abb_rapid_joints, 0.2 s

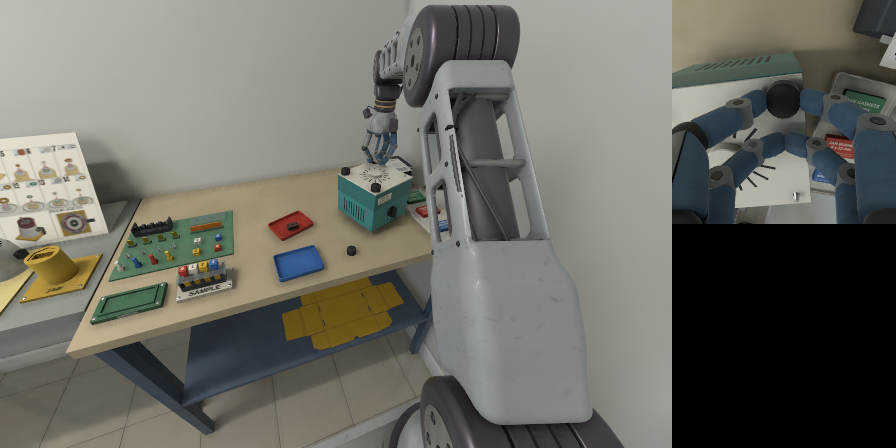R joints 18 45 58 0 76 58, 983 -214 169, 1 0 -100, 25 -97 0, 21, tips 19 -19 146, 18 18 146, -18 6 142, -18 -5 142. Torso joints 319. Base. Head -19 39. Camera 320 162 503, 74 -26 -63, -33 -94 0
MoveAbsJ [17.7,45.4,58.1,0.2,76.2,57.8], vmax, fine, tool0;
g_MoveTo 21.1;
Set_thumb [18.6,-18.7,146.4];
Set_index [18.4,18.5,146.3];
Set_middle [-18.4,5.9,142.1];
Set_ring [-18.4,-5.2,141.9];
Set_torso [319.1];
Set_base [0.0,0.0,0.0];
Set_head [-19.1,38.8];

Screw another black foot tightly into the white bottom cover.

MoveAbsJ [17.0,45.2,58.6,0.1,76.3,88.5], vmax, fine, tool0;
g_MoveTo 6.6;
Set_thumb [18.6,-0.3,138.7];
Set_index [18.4,-7.6,135.2];
Set_middle [-18.4,-5.4,135.8];
Set_ring [-18.4,7.1,135.5];
